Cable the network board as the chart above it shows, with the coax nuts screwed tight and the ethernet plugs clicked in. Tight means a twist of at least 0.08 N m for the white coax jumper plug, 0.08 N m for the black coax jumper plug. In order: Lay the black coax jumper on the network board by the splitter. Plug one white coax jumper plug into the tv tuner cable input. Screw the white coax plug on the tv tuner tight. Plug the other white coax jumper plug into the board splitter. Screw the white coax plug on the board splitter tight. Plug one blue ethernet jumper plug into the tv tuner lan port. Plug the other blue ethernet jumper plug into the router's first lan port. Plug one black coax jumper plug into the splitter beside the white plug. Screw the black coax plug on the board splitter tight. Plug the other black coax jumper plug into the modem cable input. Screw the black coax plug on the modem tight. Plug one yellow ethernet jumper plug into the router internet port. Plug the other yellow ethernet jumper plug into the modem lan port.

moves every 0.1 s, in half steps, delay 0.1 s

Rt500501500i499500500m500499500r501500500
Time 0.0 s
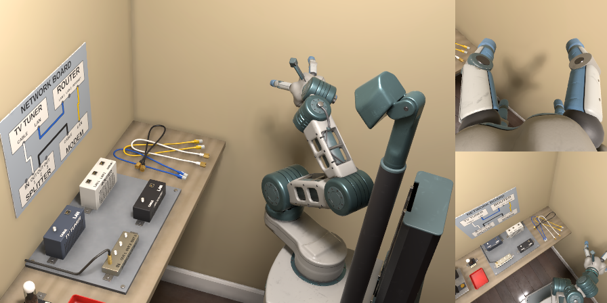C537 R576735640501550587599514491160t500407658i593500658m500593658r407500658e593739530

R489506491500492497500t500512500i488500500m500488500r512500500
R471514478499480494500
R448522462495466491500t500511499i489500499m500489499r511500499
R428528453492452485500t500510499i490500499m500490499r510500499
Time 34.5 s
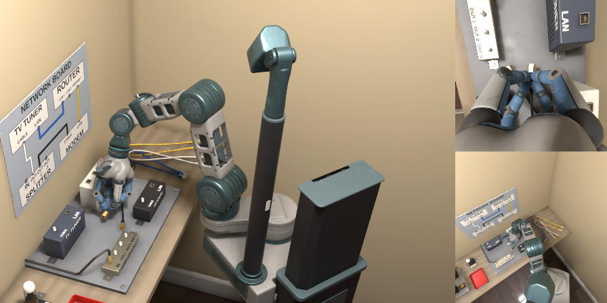C537 R436811584486593466459526587008t500486657i514500657m500513656r487500657e500714583

R503518503491496505500
R503522505488496505500
R505522504488496505500
R503522503491498505500
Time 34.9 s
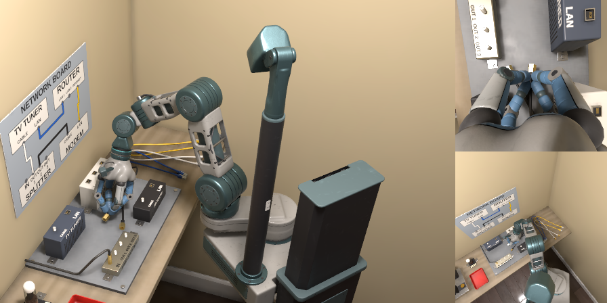C537 R436814585485590460456530585008t500486657i514500657m500513656r487500657e498715587

R503522500492500504500
R500512500495500503500
R500504500
hold
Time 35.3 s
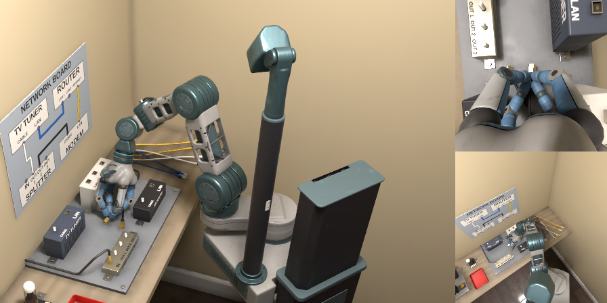C537 R436818585483588455455533583008t500486657i514500657m500513656r487500657e495716592

hold
Rt500493500i507500500m500508501r492500501
Rm500510501r490500501
Rm500510501r490500501
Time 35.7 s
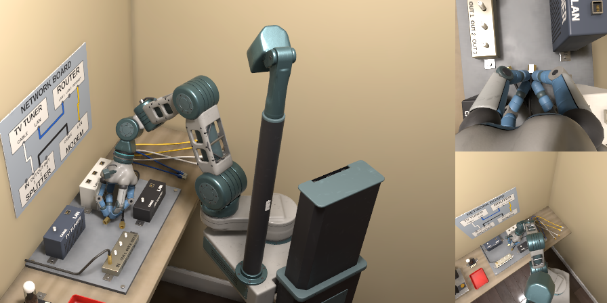C537 R436818585482588455455533583015t500483657i517500657m500517657r484500657e496716592

Rm500505500r495500500
Rm500501500r499500500
Rm500498500r501500500
R500496500r502500500
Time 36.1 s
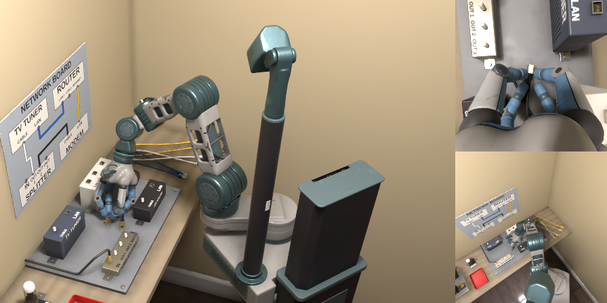C537 R436818585482588455455533583024t500479657i521500657m500523657r477500657e496716592

R500492500
R500482500
R500470500
R500454500
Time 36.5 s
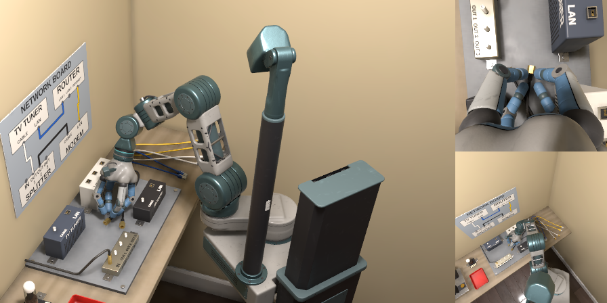C537 R436815585482588455455533583023t500479657i521500657m500521657r479500657e496716591

R500446500
R500464500
hold
hold
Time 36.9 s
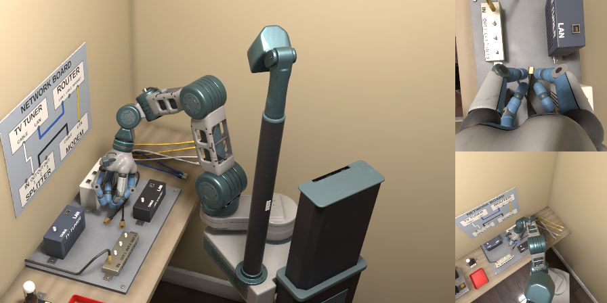C537 R436807585482588455455533583023t500479657i521500657m500521657r479500657e500714589

R502500501
R503496503
R508480512
R517462527500498500500
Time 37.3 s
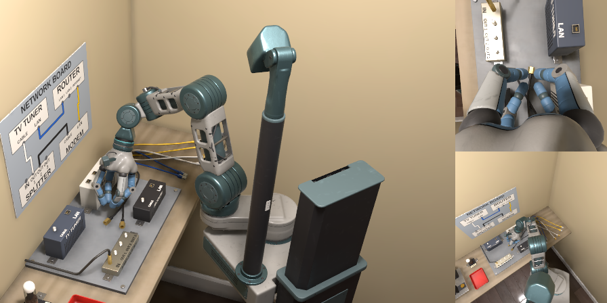C537 R437806585482588455455533583023t500479657i521500657m500521657r479500657e500714589

R531450550504492501500
R543450564512482502500
R548462571519466503500
R549478572524450502500
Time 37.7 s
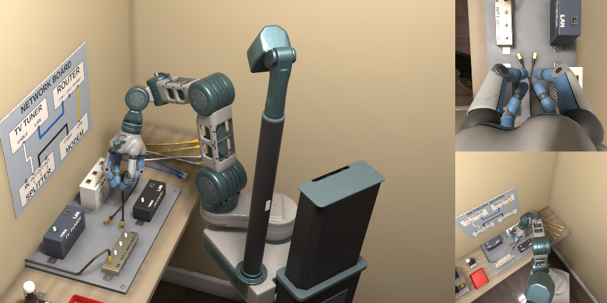C537 R444796596485590459447527580023t500479657i521500657m500521657r479500657e506712590

R546492572527440499500
R546500570525436495500
R545504568519436493500e497500500
R543506570516434490500
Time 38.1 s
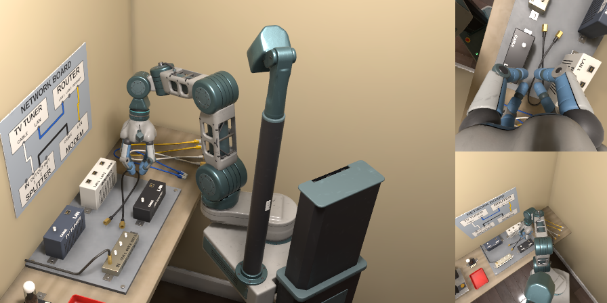C537 R454795612500596472417516554023t500479657i521500657m500521657r479500657e508712592

R546508570512434489500
R546510572505436488500
R546512572502440488500
R546512570499442489500
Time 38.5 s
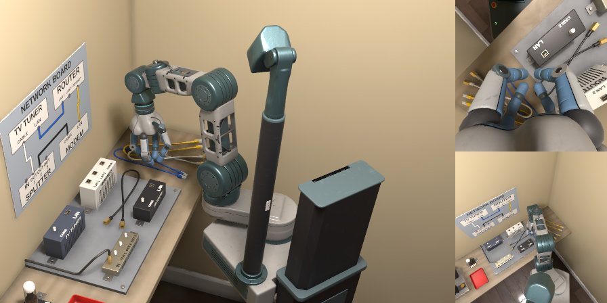C537 R465796627518597482403520512023t500479657i521500657m500521657r479500657e508712596

R547510568498442490500
R547512568495444491500
R547512568495442488500
R547514568496440486500
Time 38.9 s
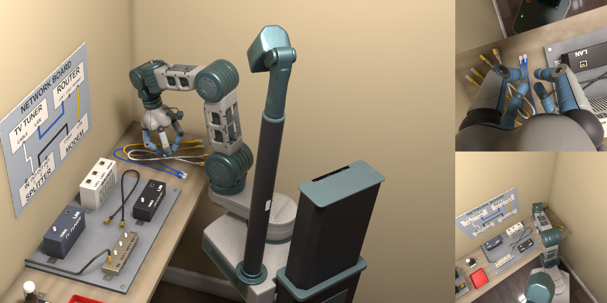C537 R475799642530595488408526471023t500479657i521500657m500521657r479500657e509712608

R546516567496440483500
R544518566497438479500
R540522562497438472500
R538528555497442466500
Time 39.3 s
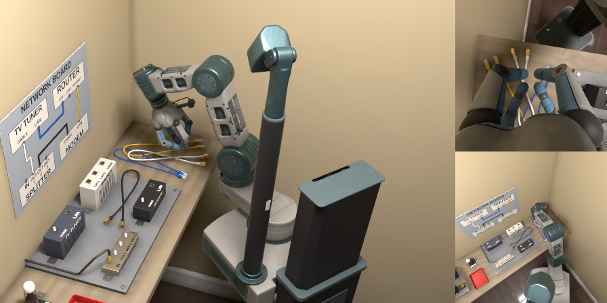C537 R484801655542591499429532438023t500479657i521500657m500521657r479500657e506715619

R531540544499454463500
R526550532504470461500
R516548518506484468500
R508538506505494478500
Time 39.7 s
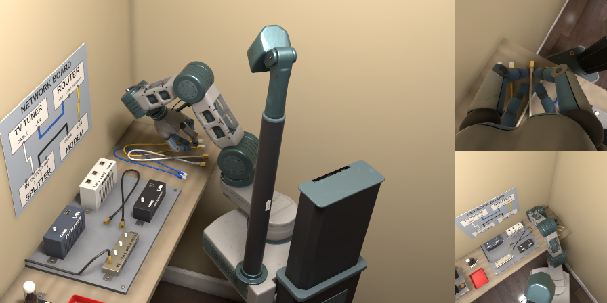C537 R491809665561578514462545419023t500479657i521500657m500521657r479500657e493724623

R504522501503498490500
R500510500501498496500
hold
R500500500
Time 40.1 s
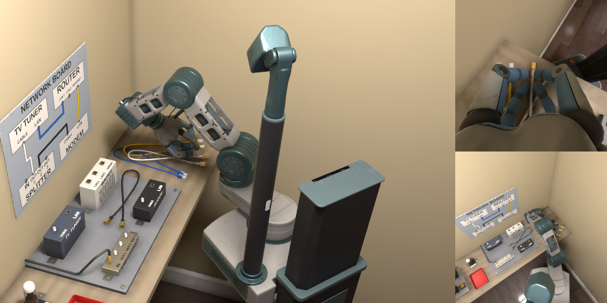C537 R492814666568571518469550419023t500479657i521500657m500521657r479500657e486729624

hold
hold
hold
R516516503i499500500m500499500
R531530503501500498500t500504498i493500497m500492497r507500497
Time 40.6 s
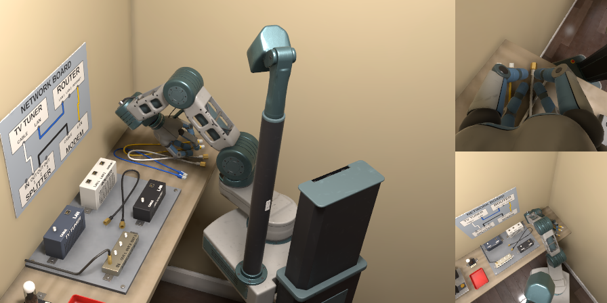C537 R492814666568571518470550419023t500479657i521500657m500521657r479500657e486729623

R529530503t500501500i499500500m500499500r501500500
R517522501t500506498i491500496m500491496r509500496
R508520499t500510495i484500492m500485492r516500492
R503520500t500501499i498500499m500497499r502500499
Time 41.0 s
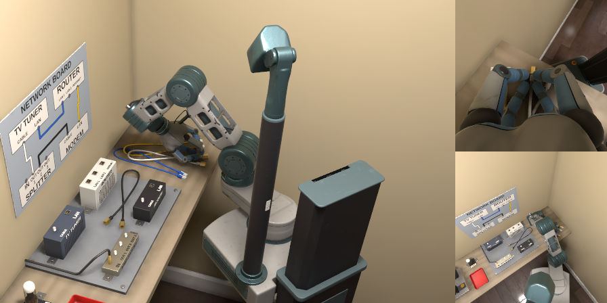C537 R497819667569570518470551419017t500481657i517500656m500517656r482500656e488728625

R500512500t500503499i495500498m500494498r505500498
R500504500t500495503i508500504m500508504r492500504
Rt500496503m500510505r491500505
Rm500511505r489500505
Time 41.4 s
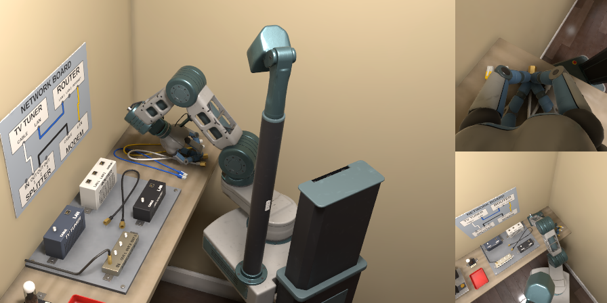C537 R498822667569570518470551419007t500486655i512500654m500511654r488500654e488729626

Rm500511505r490500505
Rm500512505r489500505
R499506502m500513505r489500505
R499508502m500513505r488500505
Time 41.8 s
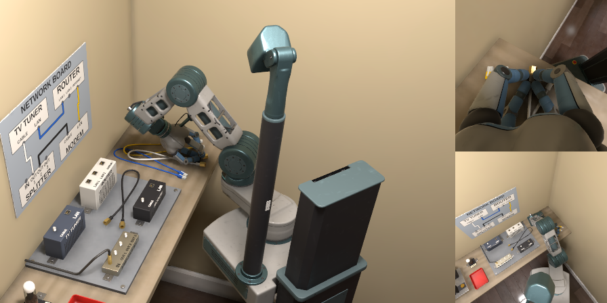C537 R498822667569570518470551419013t500482657i518500657m500514656r486500656e488729626

Rm500514505r487500505
Rm500515505r486500505
Rm500516506r485500506
Rm500517506r484500506
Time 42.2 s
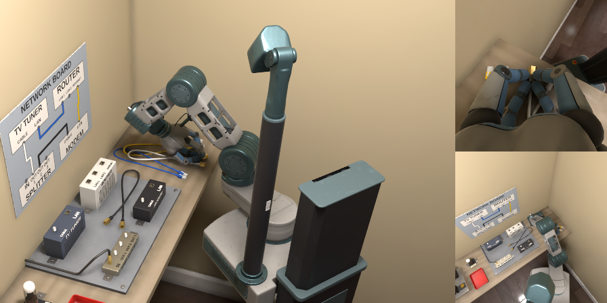C537 R498822667569570518470551419013t500482657i518500657m500514655r486500655e488729626

Rt500505500i495500500m500494499r509500498
Rm500488495r512500495
Rm500489495r511500495
Rt500501500r509500495
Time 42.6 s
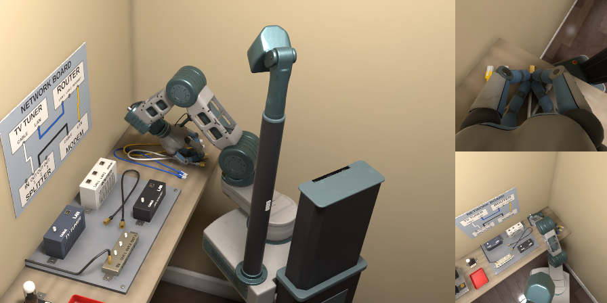C537 R498822667569570518470551419010t500484658i517500657m500513655r487500656e488729626

hold
Rm501491496r509499496
Rm501491496r508499496
hold
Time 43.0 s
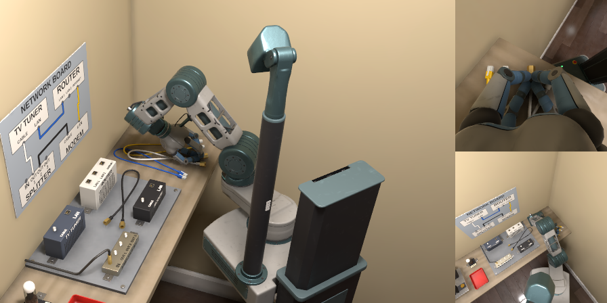C537 R498822667569570518470551419007t500486657i514500657m500512655r487500655e488729626

hold
hold
R502504501
R502498501
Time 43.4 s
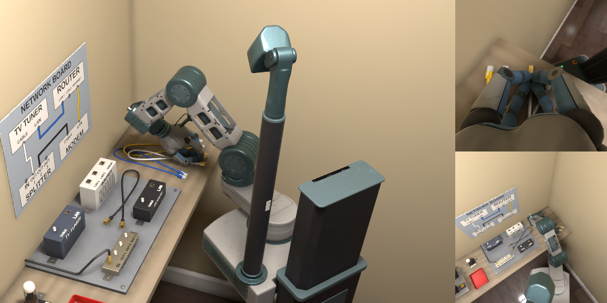C537 R498822667569570518470551419007t500486657i514500657m500512656r487500656e488729626

R502490501
R502482501
R500474500
R500470500
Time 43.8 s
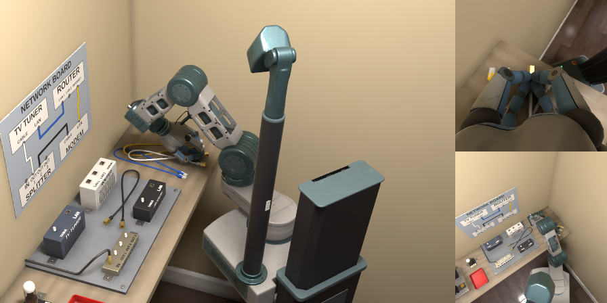C537 R498820667569570518470550419007t500486657i514500657m500513656r487500656e489728625

R500480500
hold
hold
R500500500
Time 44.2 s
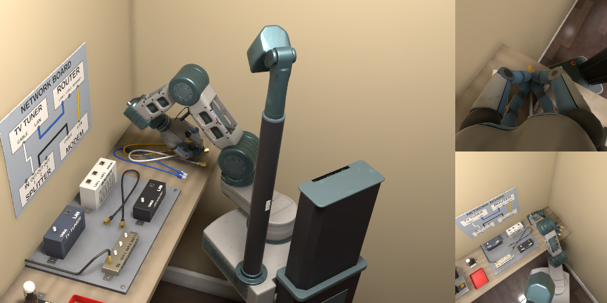C537 R498816667569570518470550419007t500486657i514500657m500513656r487500656e490727625

hold
hold
hold
hold
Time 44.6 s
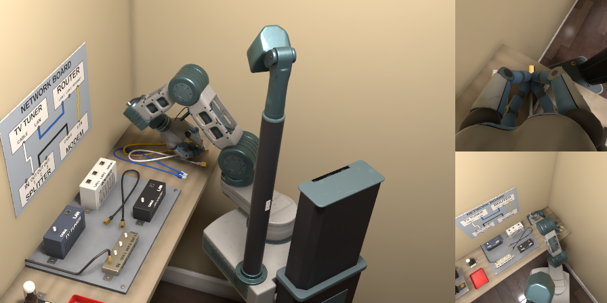C537 R498816667569570518470550419007t500486657i514500657m500513656r487500656e489727625

hold
hold
hold
hold
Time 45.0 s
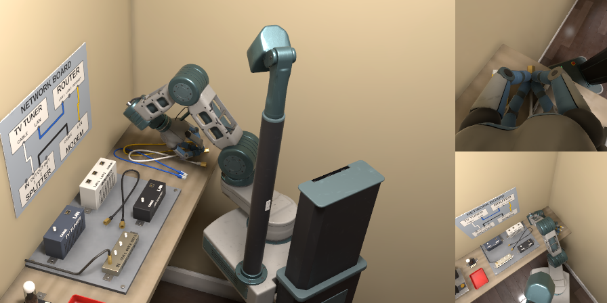C537 R498816667569570518470550419007t500486657i514500657m500513656r487500656e489727625

hold
hold
hold
hold
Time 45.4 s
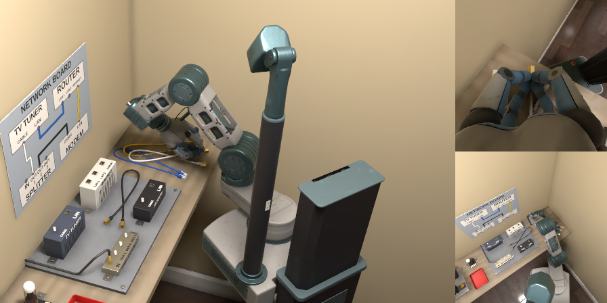C537 R498816667569570518470550419007t500486657i514500657m500513656r487500656e489727625

hold
hold
hold
hold
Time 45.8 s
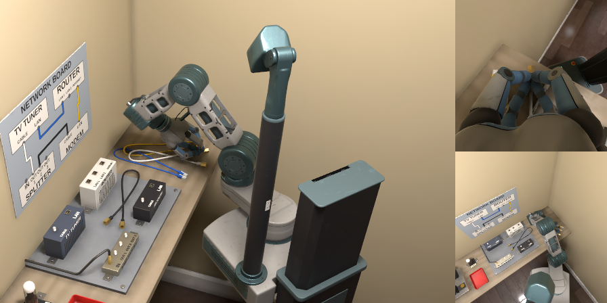C537 R498816667569570518470550419007t500486657i514500657m500513656r487500656e489727625

hold
hold
hold
hold
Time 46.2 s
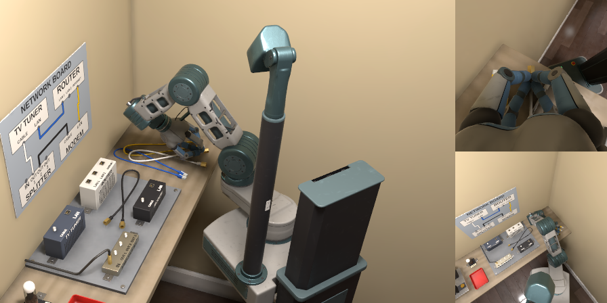C537 R498816667569570518470550419007t500486657i514500657m500513656r487500656e489727625

hold
hold
hold
hold
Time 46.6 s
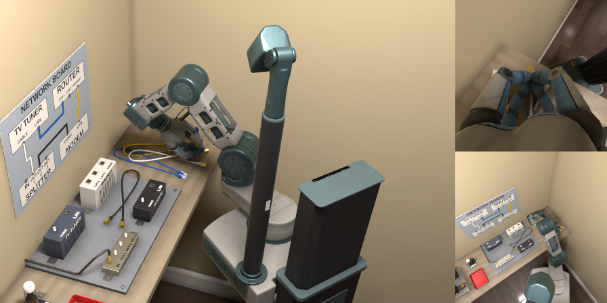C537 R498816667569570518470550419007t500486657i514500657m500513656r487500656e489727625

hold
R500498500499500502500
R501488498497500510500
R505478497496502523500
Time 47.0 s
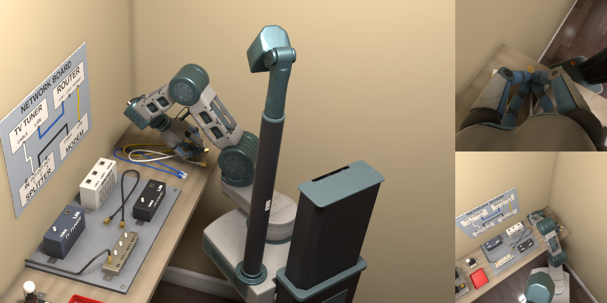C537 R498816667568571518469550419007t500486657i514500657m500513656r487500656e490727625

R508466496493506536500r509500495
R508456499491508545500
R510454501490506549500
R510454498490506549500
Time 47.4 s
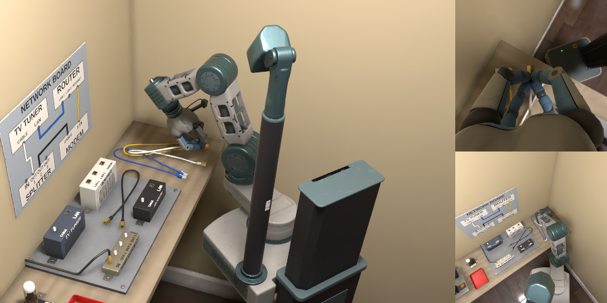C537 R499809666546588512455535418007t500486657i514500657m500513656r487500656e509716623

R510454498493504549500
R510456498496504551500
R511456493498504553500
R509458492499504551500m500490495
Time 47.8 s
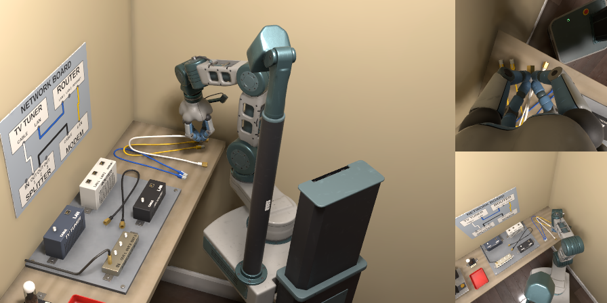C537 R500800665512599508443514419007t500486657i514500657m500512656r487500656e538710616

R506460490497504550500r510500495
R505460488497506550500m500489495
R504460485496510551500r511500495
R503460481495510550500
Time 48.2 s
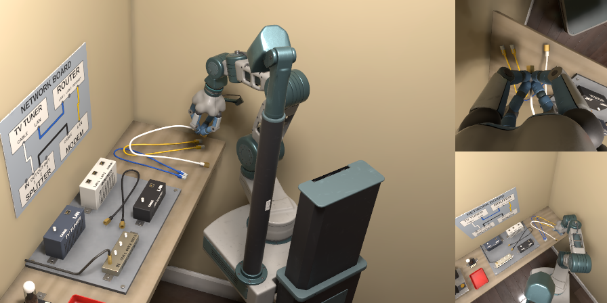C537 R500792663481598508440495420007t500486658i514500657m500512656r487500656e557713604

R499460479492510550500
R496458476492510550500
R492456470489510551500t500501500
R487450463489508551500
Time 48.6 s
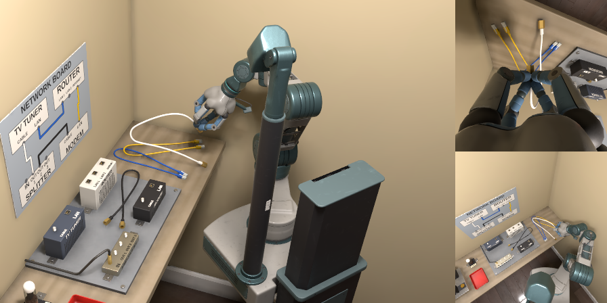C537 R499783659448585508440470426007t500486658i514500657m500512656r487500656e565716595

R480446455490504546500
R474444450492500540500t500501499
R472450453494496532500
R472458459498494522500e522508487
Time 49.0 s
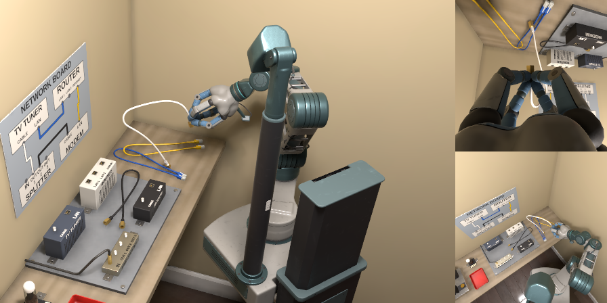C537 R493770648422562505452446431007t500486658i514500657m500512656r487500656e570719588

R479470469500494513500e522506492
R487480478499496507500
R492490488499498504500t500500501
R495496496t500499501
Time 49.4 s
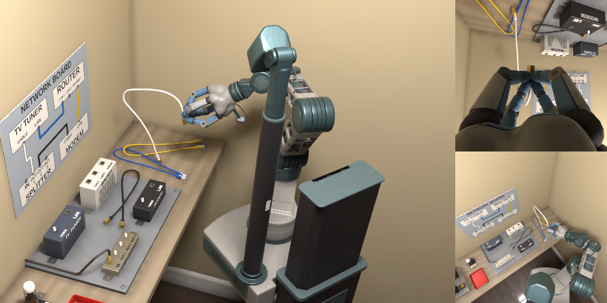C537 R489764642417555502459442430007t500487657i514500657m500512656r487500656e574720585

hold
hold
hold
hold
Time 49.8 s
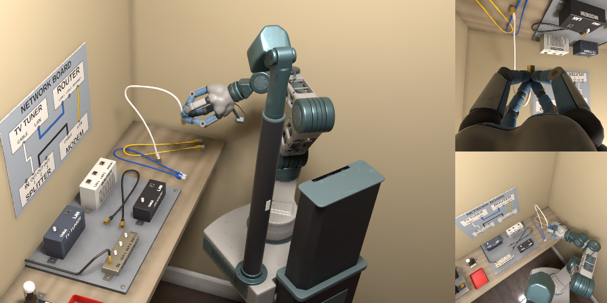C537 R489764642416555502460441430008t500486658i514500657m500512656r487500656e574721585

hold
hold
hold
hold
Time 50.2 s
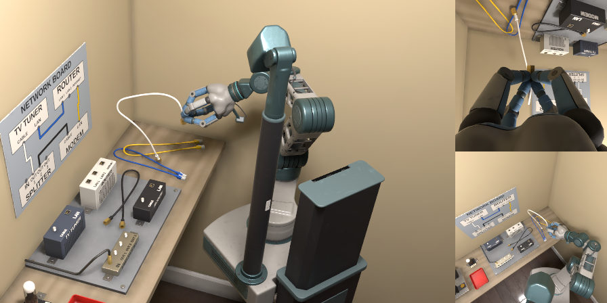C537 R489764642416555502460442430008t500486658i514500657m500512656r487500656e574721585

hold
hold
hold
hold
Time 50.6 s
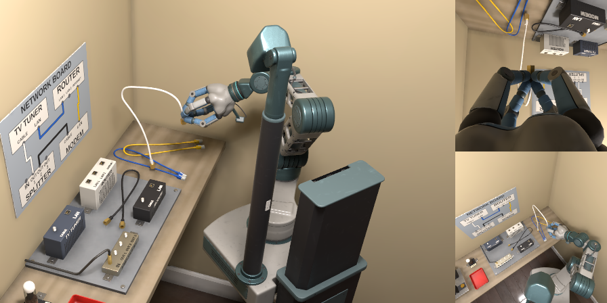C537 R489764642416555502460442430008t500486658i514500657m500512656r487500656e574721585

hold
hold
hold
Rt500501499
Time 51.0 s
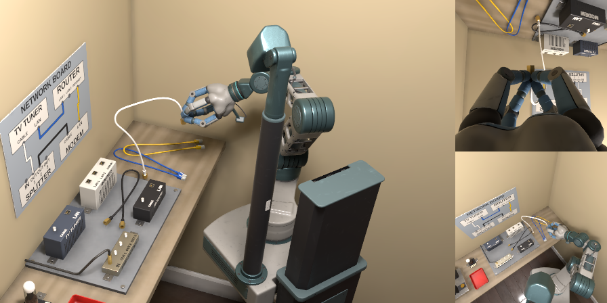C537 R489764642416555502460442430008t500486658i514500657m500512656r487500656e574721585

hold
Rt500502498
Rt500503498
Rr511500495
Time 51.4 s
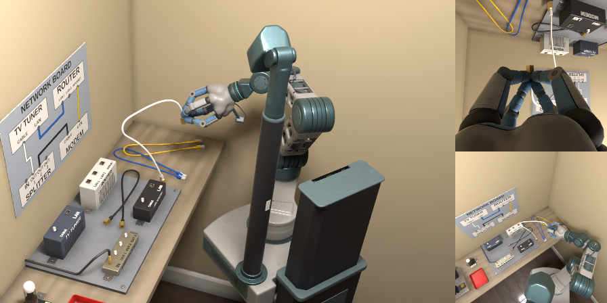C537 R489764642416555502460442430007t500487657i514500657m500512656r487500656e574721585

Rt500502500
hold
hold
hold
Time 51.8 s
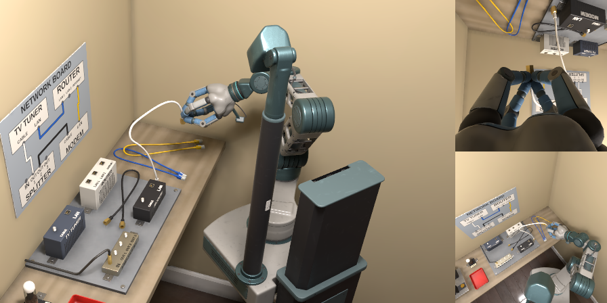C537 R489764642416555502460442430006t500488657i514500657m500512657r487500657e574721585

hold
hold
hold
hold
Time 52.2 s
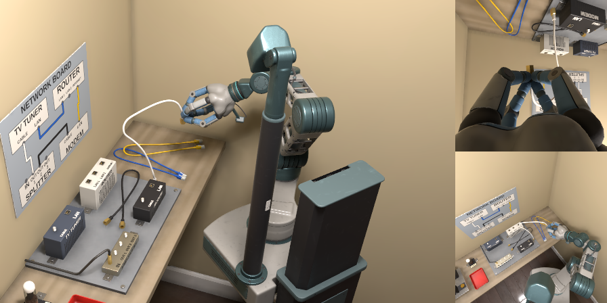C537 R489764642416555502460442430006t500488657i514500657m500512657r487500657e574721585

hold
hold
hold
hold
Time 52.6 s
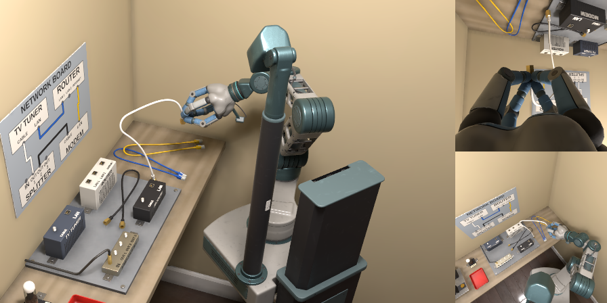C537 R489764642416555502460442430006t500488657i514500657m500512657r487500657e574721585

hold
hold
hold
hold
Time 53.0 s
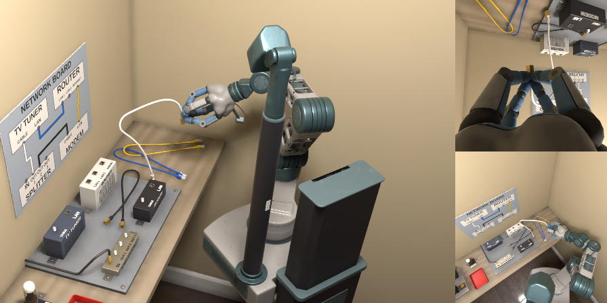C537 R489764642416555502460442430006t500488657i514500657m500512657r487500657e574721585

hold
hold
hold
hold
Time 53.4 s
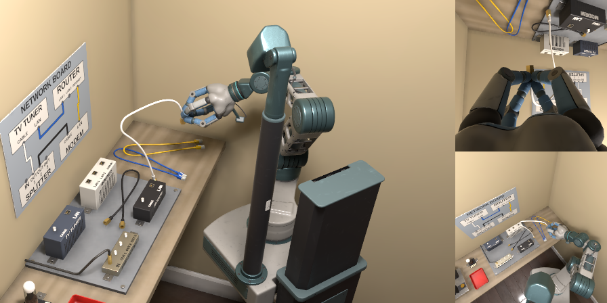C537 R489764642416555502460442430006t500488657i514500657m500512657r487500657e574721585

hold
R493482486500492500500
R486462470500482500500e516490521
R474446453500472503500e525482536
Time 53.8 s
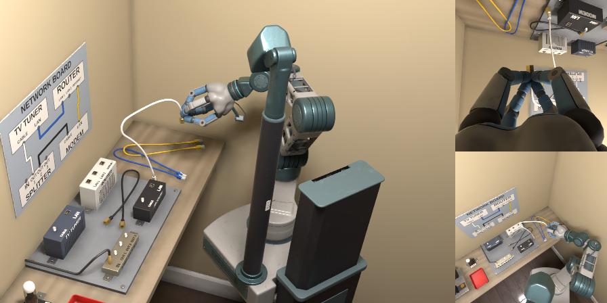C537 R488763641416555500461442429006t500488657i514500657m500512657r487500657e574720586

R465438439500466503500e526478550
R455442429500462503500e510480553
R448452422499462504500e498482556
R443466419497464503500e488484558
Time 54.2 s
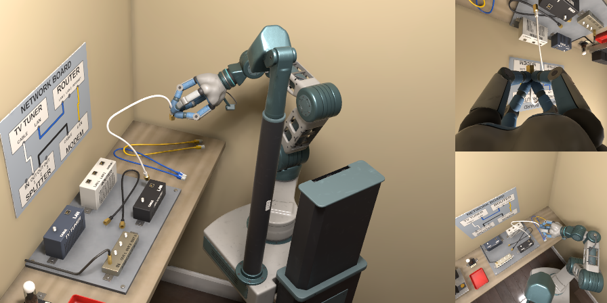C537 R481751628418554481479442421006t500488657i514500657m500512657r487500657e578716595

R441478417496464502500
R439490418496464502500
R437500416496466502500
R434508417497468500500
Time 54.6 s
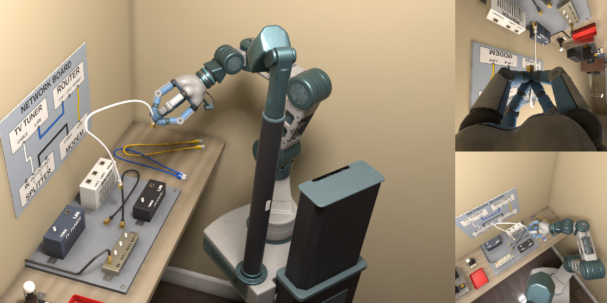C537 R467746607427553456504440420006t500488657i514500657m500512657r487500657e572713607

R434514419497468500500
R432524422496472499500
R432532425497474497500
R434540429498476499500
